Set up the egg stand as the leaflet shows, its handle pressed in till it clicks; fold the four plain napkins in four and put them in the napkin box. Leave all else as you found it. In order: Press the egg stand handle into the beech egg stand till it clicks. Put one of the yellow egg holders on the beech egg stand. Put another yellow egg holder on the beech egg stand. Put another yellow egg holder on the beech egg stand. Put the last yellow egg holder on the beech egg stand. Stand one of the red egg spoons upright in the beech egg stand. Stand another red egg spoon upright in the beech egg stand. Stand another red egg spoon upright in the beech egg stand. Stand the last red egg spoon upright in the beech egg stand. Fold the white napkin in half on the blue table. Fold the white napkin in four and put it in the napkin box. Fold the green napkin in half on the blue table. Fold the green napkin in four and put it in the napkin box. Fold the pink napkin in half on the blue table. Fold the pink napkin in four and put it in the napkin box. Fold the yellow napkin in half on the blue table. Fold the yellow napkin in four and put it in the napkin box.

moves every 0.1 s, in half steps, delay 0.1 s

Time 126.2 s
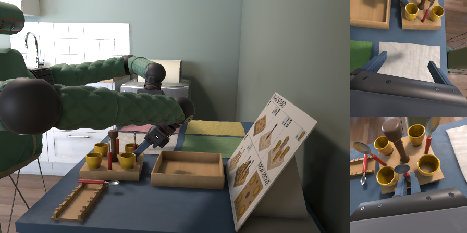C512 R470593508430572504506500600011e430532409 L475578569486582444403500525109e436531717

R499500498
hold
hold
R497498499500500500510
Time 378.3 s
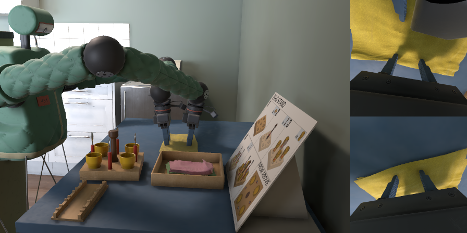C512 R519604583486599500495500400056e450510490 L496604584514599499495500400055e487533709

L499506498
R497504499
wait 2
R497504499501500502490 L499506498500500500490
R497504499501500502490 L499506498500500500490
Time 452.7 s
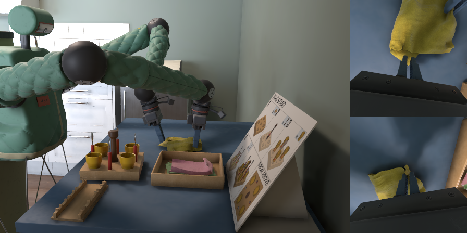C512 R524599558489599501498501400007e440513473 L491599578533594497490500400013e477483689

R498498501499494503500 L508480473499494507500
R498498501499494503500 L515488465500492509508
R498500501500494500500 L516494462501490511500
R500498500500494500500 L516494462501488511508
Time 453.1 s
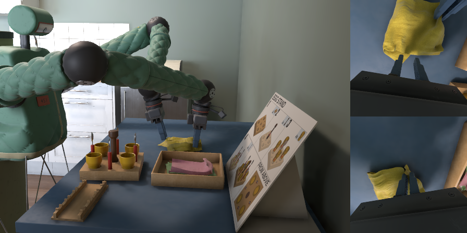C512 R524600558488599500503501400007e441514473 L495596570526597499497500400037e478484683

R498496501498494501500 L516494462501488511500
R498496501498494501500 L516494462501490511505e515524457
R498498501501494502500 L515500465500490509500
R498498501501494502500 L514504463498490508500
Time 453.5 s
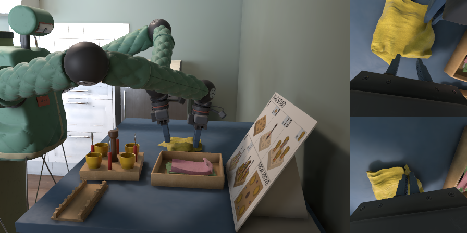C512 R524600558487599499507500400007e441514474 L498596562519598502505501400042e480486675

R499498503498494501500 L513512465498492508500
R499498503498496501500 L512514473498492508500
R499498503500496500500 L507508483
L501504490498498501503
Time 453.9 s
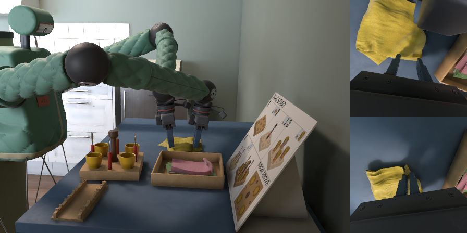C512 R524600558487599499511500401007e442514474 L501599556514599502510500401042e483491670

hold
hold
hold
L501498502
hold
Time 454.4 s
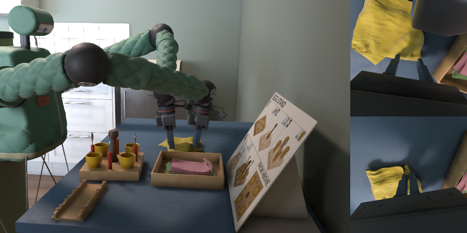C512 R524600558487599499511500401007e442515474 L501599555514599501510500401045e483492670

hold
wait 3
R497496504
hold
hold
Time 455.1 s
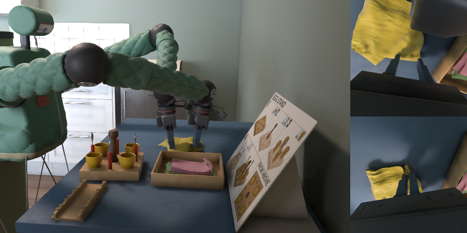C512 R524600558487599499511500401007e442514474 L501599555514599501510500401045e483492670

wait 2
L498498501
L498502501
L499508503
L499512503
L500512500500498500500e507516484
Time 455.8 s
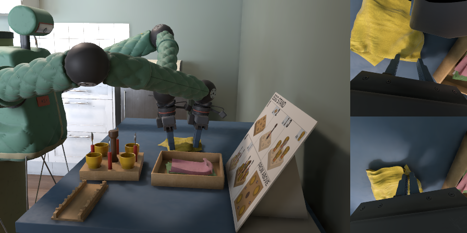C512 R524600558487599499511500401007e442514474 L501601555514599501510500401045e483493669

L500512500
L500508500
L498504501500500500497
L498500501
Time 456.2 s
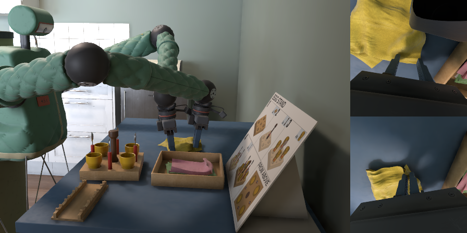C512 R524600558487599499511500401007e442514474 L501603555514599501511500401045e484493668

hold
hold
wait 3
L499502503500500500503
L499504503
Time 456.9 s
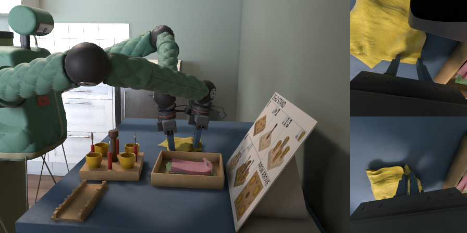C512 R524600558487599499511500401007e442514474 L501604555513599502511500401043e484494668

L499504503
L498502501500500500497
L498504501
hold
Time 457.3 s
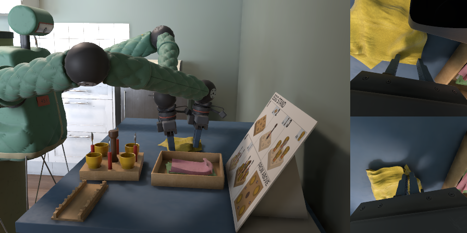C512 R524600558487599499511500401007e442514474 L501604555513599501511500401042e484494668

hold
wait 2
L499504503500500500494
hold
L497502504
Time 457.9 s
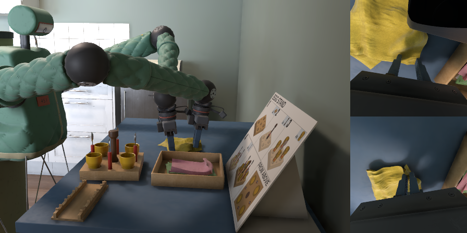C512 R524600558487599499511500401007e442514474 L501604555513599501511500401036e484494668

hold
L499502503502500499494
L499504503
hold
L499502503500500500500
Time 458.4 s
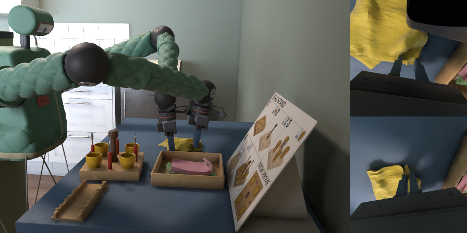C512 R524600558487599499511500401007e442514474 L502604555514599502511500401030e484494668

L499502503500500500494
hold
L497504504
hold
L499502503500500500494
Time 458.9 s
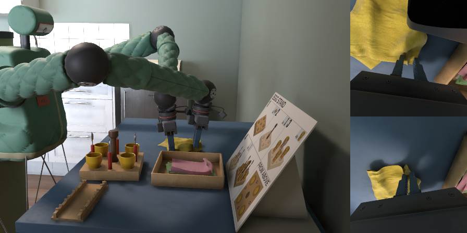C512 R524600558487599499511500401007e442514474 L502604555514599501511500401025e484494668

hold
hold
L497504504
L497504504500500500493
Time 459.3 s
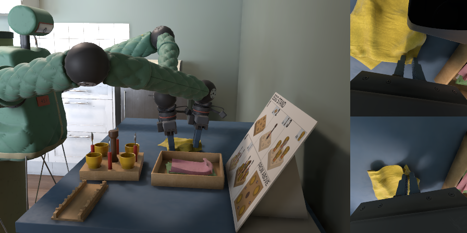C512 R524600558487599499511500401007e442514474 L502604555513599501511500401019e484494668

hold
hold
hold
L498502501502500499494
L498502501502500499494
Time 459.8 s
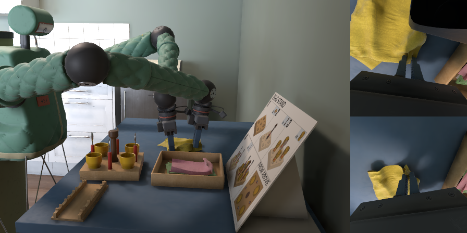C512 R524600558487599499511500401007e442514474 L502604555513599502511500401009e484494668

L499504503
hold
hold
L499502503
hold
hold
L498504501
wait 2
L499502503
hold
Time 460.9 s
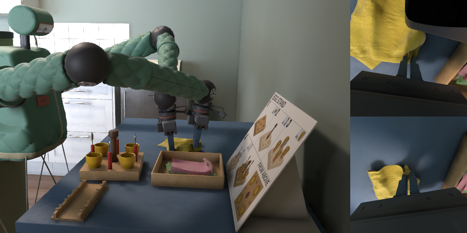C512 R524600558487599499511500401007e442514474 L502604555514599502511500401009e484494668

hold
L498504501
hold
hold
hold
L499502503
hold
hold
L498504501
hold
hold
hold
hold
L498502501
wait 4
L499504503
hold
L498502501
hold
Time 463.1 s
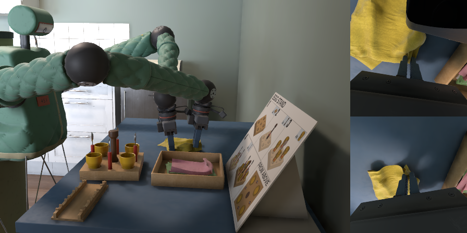C512 R524600558487599499511500401007e442514474 L502604555514599502511500401009e484495668

L498504501
hold
hold
hold
hold
L498502501
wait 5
L499504503
hold
hold
L498502501
hold
hold
L498498501
hold
hold
hold
hold
L497498504
L497496504
L498494501
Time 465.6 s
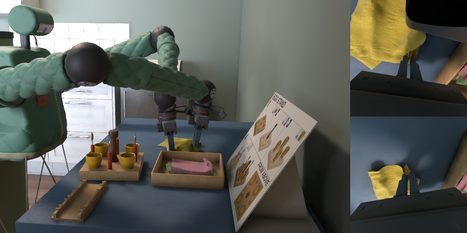C512 R524600558487599499511500401007e442514474 L502604555514599502511501401008e484494668

L498492501
L498492501
hold
hold
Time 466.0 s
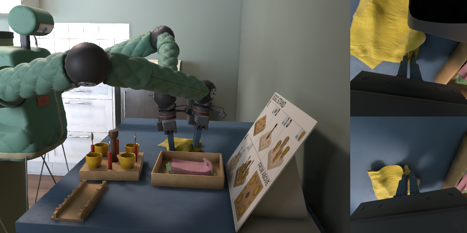C512 R524600558487599499511500401007e442514474 L501603555514599502511501401008e484494668

hold
R499494503 L499492503
R499492503 L497486504
R497486504 L496478505
R498482505498500501500 L497470506
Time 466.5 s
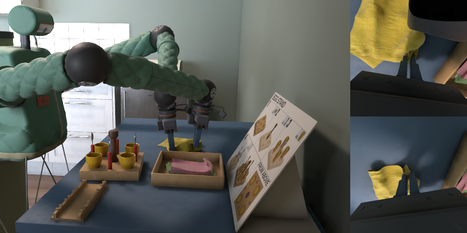C512 R524599558487599499511500401007e441514474 L501602555514599502511500401008e483493669

R498476505498502501500 L498462508497502499500
R499472507 L497458511e496492514
R500468509500502500500 L498458513
R500466512500502500500 L498458513500502500500
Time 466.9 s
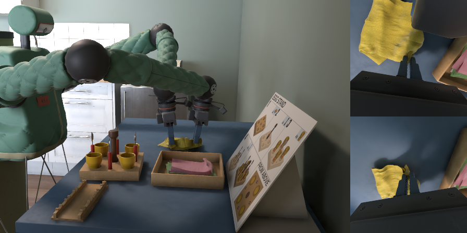C512 R524594559486599498510500401007e441511475 L501594557514599501510499401008e481489673

R500466512500504500500 L497460515500504500500
R498466513500504500500 L498460517500504500500
R499460514500504500500 L499460519500504500500
R500458516500504500500 L499462519500506500500e496496518
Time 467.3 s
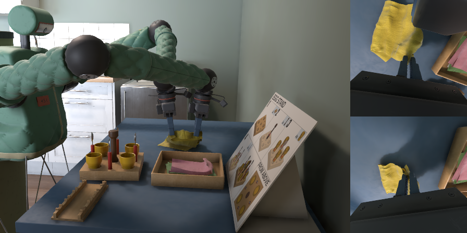C512 R524587562486599499508500400007e441508477 L501586560514599500507499400008e480486678

R500460516500506500500 L499464519500506500500e495496516
R499466514500506500500 L498470517500504500500e499500514
R499474510 L499478514
R499482507500502500500 L500486509500502500500
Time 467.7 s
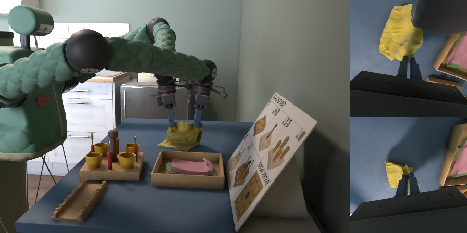C512 R524579565486599499504500400007e441505479 L501579564514599500504499400008e478483683

hold
L498496501
hold
hold
hold
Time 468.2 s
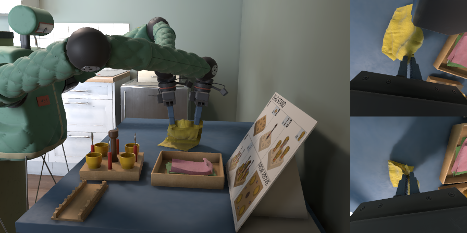C512 R524579565486599499503500400007e441505479 L501578564514599500503499400008e478483684

R497490504 L497492504500502500500
R497484506500502500500 L496486509
R495474512500504500500 L495476516500504500500
R495466516500506500500 L495466521500506500500
R495458516500508500500 L495456521500508500500
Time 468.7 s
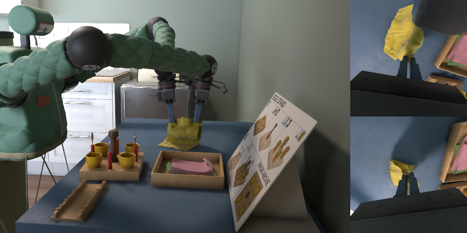C512 R524575567486599500501500400007e441502480 L501575567514599500501499400008e476482688

R496454514500508500500e505484518 L495452521502508499500e493492516
R497448511500508500500 L495450516503506501500e491488512
R495446507500506500500 L496450509501506502500
R496448502500504500500 L497448504
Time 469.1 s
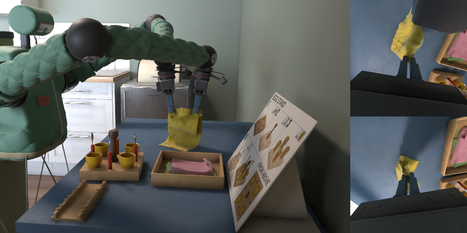C512 R524565569486599500495500400007e440497482 L500565570513599500496500400008e473478692

R499448498500504500500 L500450500500504500500
R501446493500504500500 L499446494
R500446488 L500444491500504500500e496488489
R499448485500502500500 L499446487
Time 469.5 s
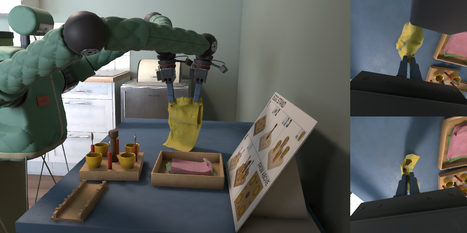C512 R524555569486599501493500400007e438493482 L500555570513599499493500400008e471475693

R499448482 L501448486
R500454479500502500500 L502456483
R502460478 L502460478
R502464471 L502464474
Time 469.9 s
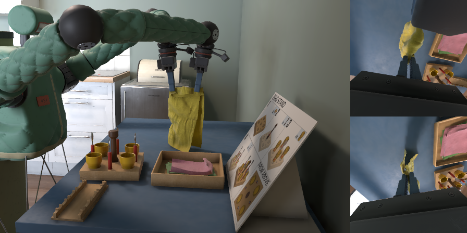C512 R524544564486599501491500400007e436489481 L501544566513599499492500400008e470472690

R502464467 L502464467
R503466460 L503466460e504496452
R504468457e494498494 L503468455e503496448
R504474457 L504474457e507502451
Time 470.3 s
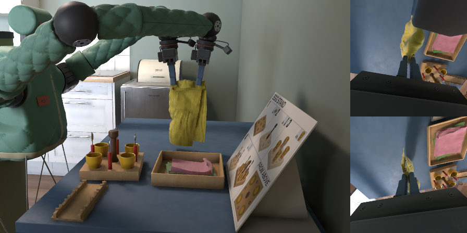C512 R525538557486599501491500400007e432487478 L502538559513599499492500400008e469469682

R504478461 L504480461
R502486474 L503488473499500498500
R501490486 L500492484
hold
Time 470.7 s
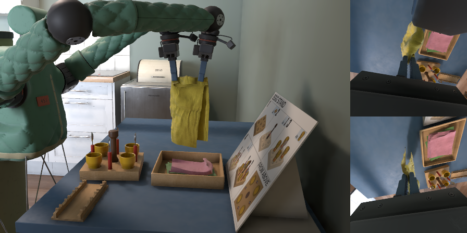C512 R526535549486599501491500400007e430487476 L503535551514599499492500400008e469468675

L498494501
hold
hold
hold
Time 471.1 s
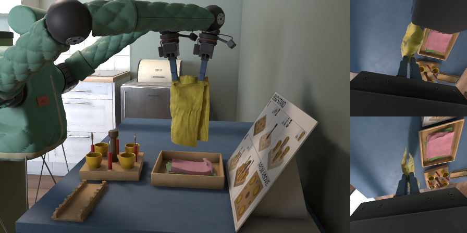C512 R527534549486599501491500400007e430487476 L503534551514599499492500400008e469468675

hold
hold
hold
hold
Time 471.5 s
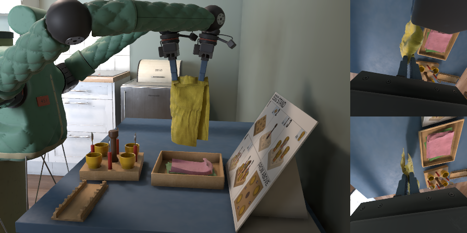C512 R527534549486599501491500400007e430487476 L503534550514599499492500400008e469468675

hold
hold
hold
hold
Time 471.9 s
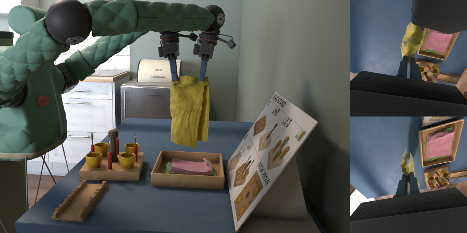C512 R527534549486599501491500400007e430487476 L503534551514599499492500400008e469468675

hold
hold
hold
hold
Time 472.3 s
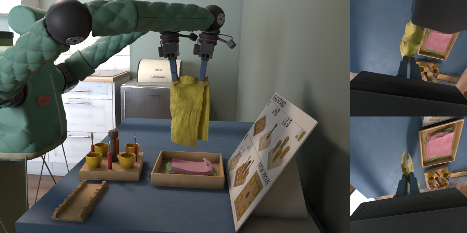C512 R527534549486599501491500400007e430487476 L503534551514599499492500400008e469468675

hold
hold
R498496496 L498496496
R499494489 L499496489
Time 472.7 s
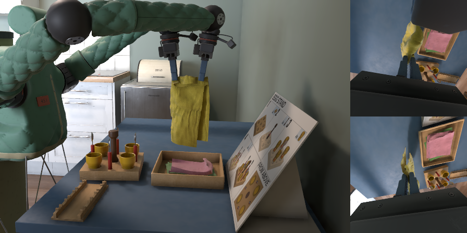C512 R527534549486599501491500400007e430487476 L503534550514599499492500400008e469468674

R501492477502500499500 L501494477497502499500
R502492467 L502490467495502498500
R504490457503500501500 L503490460495500498500e510512460
R504488452 L503488455495500498500e509512454
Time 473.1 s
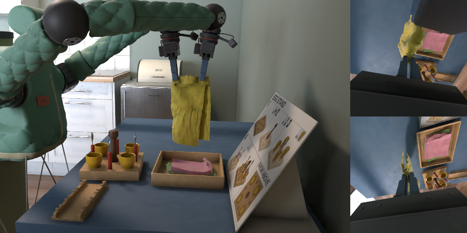C512 R527533543486599502491501400007e428488472 L504533544514599497491498400008e470469669

R503490451503500501500 L503490451493500499500e510514451
R501492452 L501490452493500499500
R501492452 L501492452493500499500
R501492452501500502500 L501494452493500499500
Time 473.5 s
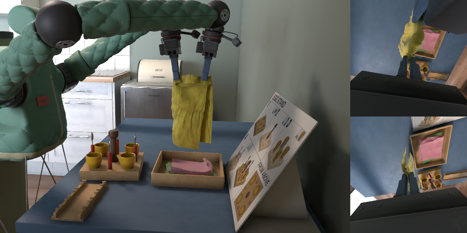C512 R528532531485599504491503400007e425489468 L505532533515599492491494401008e470470661

R501494452503500501500 L501496452
R498496451 L498496451496500500500e507518446
R498496451502500499500 L497496449493500499500e504518450
R498496451502500499500 L496496452493500499500e507522451
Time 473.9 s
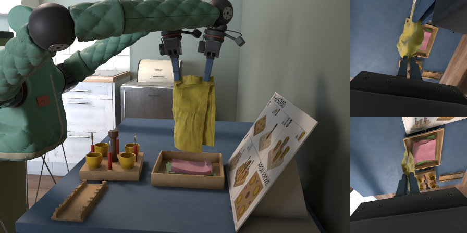C512 R529531520485599506491504400007e422492463 L505532522514598489491490401008e470471652

R496496452502500499500 L496496452493500499500e509526450
R496496452502500499500 L498496451493500499500e508526448
R496496452503500501500 L496498452494500501500e506526449
R496496452 L495496450494500501500e505526447
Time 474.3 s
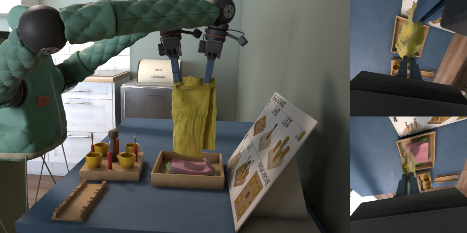C512 R528531509486599508491506401007e419494458 L505531511514598484491485401008e470474643

R495496450502500499500 L495496450493500499500e504526445
R494496448 L495496450493500499500e501526444
R494496448502500499500 L494496451
R495496450 L494496451496500500500
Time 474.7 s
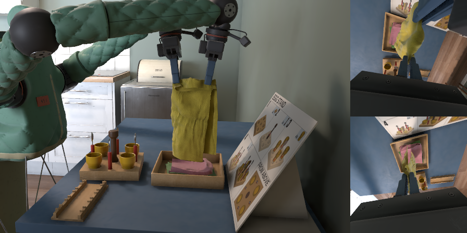C512 R528531497486599509491508401007e415495454 L504531499514597480491481402008e469476634

R496496452e503510496 L495496450
R495496453e503508496 L496496452
R493496449500500500500e502514495 L493496449
R493498445e503518494 L493498447
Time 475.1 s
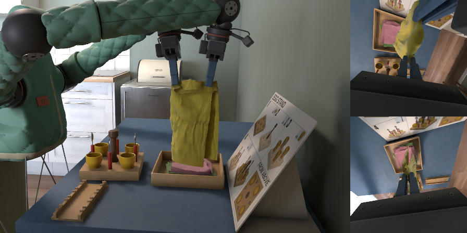C512 R527531486486598510491509401007e412496451 L504531488513597479491480402008e467479623

R494500444e504518495 L494500444
R493500442e503518494 L493502442
R493504445e506518494 L493504445
R493504447 L492504448
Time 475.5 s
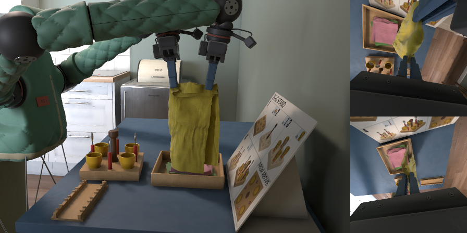C512 R526532472485598510491509401007e409498448 L502532474513597479491480402008e463483609

R494506455 L492506456
R494510464 L494510464
R495518475 L495518475
R496526484 L496528484e494536460
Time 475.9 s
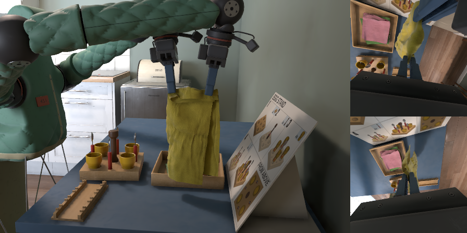C512 R525535463486598510491509401007e408500446 L501535465513597479491480402008e461487600

R497536490 L498536492e499534469
R497538495 L497538495e502536474
R499530498 L497530499
R498518501 L498518501
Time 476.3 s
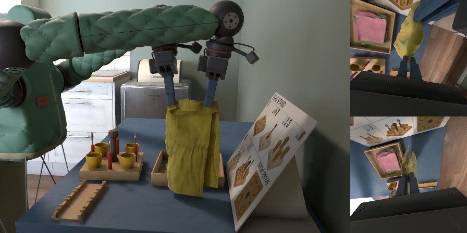C512 R525543461485598510491509401007e407504444 L501543463513597479491480402008e461490599

R497504504 L499506503
R497498504
hold
hold
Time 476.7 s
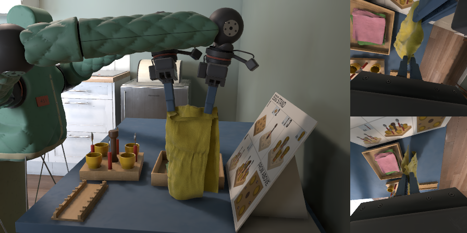C512 R525545461486598510491509401007e407504443 L501545463514597479491480402008e462491599

hold
hold
L498496505
hold
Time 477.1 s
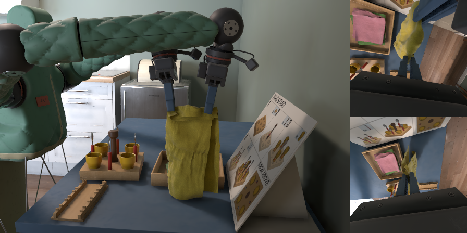C512 R525545461486598510491509401007e407504443 L501545463513597479491480402008e462491599

hold
hold
hold
hold
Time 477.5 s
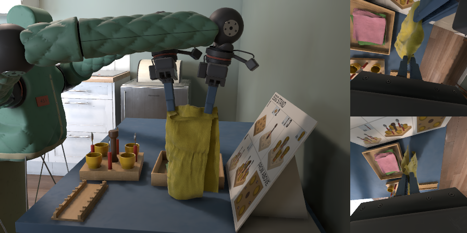C512 R525545461486598510491509401007e407504443 L501545463514597479491480402008e462491599

L497496504
hold
hold
Re515492515
